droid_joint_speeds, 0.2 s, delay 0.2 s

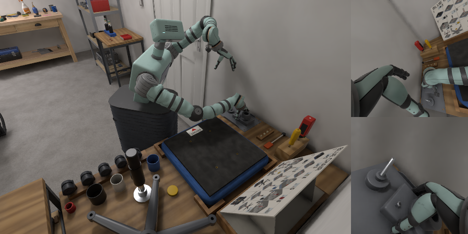R joints 79 18 -44 57 73 -66 12, 680 31 20, -1 -1 -100, 66 75 -1, 76, tips 13 -5 104, 18 85 105, 3 83 105. L joints 142 48 -84 102 122 -104 118, 526 -4 372, 0 0 -100, -100 -1 0, 81, tips 13 10 103, 18 -89 104, 3 -89 105. Torso joints 102. Base. Camera 525 -1029 839, -22 74 -64, 97 26 -3

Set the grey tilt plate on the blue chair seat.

[0.07, 0.20, 0.07, 0.39, 0.18, -0.38, 0.31, 0.24, 0.000, 0.000, 0.000, 0.000, 0.000, 0.000, 0.000, 0.000, 0.000, -0.01, 0.00, 0.00, -0.01, -0.01, 0.00, -0.01, 0.00, 0.000, 0.000, 0.000, 0.000, 0.000, 0.000, 0.000, 0.000, 0.000, 0.001, 0.000, 0.000, 0.00]
